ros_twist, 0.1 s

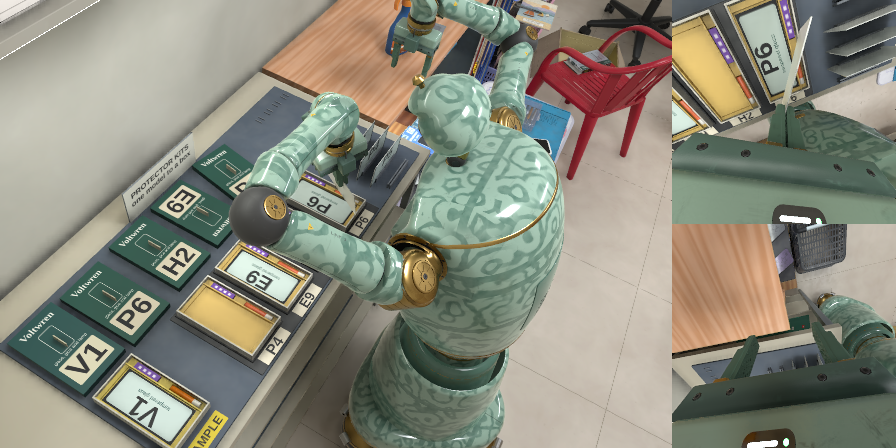R 421 -397 973, 0 0 -100, -100 -2 0, 75. L 369 55 975, -9 -20 -98, -51 -83 22, 0. Base. Camera 37 846 1898, 24 -58 -78, -86 -50 11

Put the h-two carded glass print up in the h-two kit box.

right_twist: {linear: {x: 0.000, y: 0.000, z: 0.000}, angular: {x: 0.00, y: 0.00, z: 0.00}}
right_gripper: {position: 0.075}
left_twist: {linear: {x: 0.044, y: 0.136, z: -0.056}, angular: {x: -0.15, y: 0.06, z: 0.72}}
left_gripper: {position: 0.000}
cmd_vel: {linear: {x: 0.000, y: 0.000}, angular: {z: 0.00}}
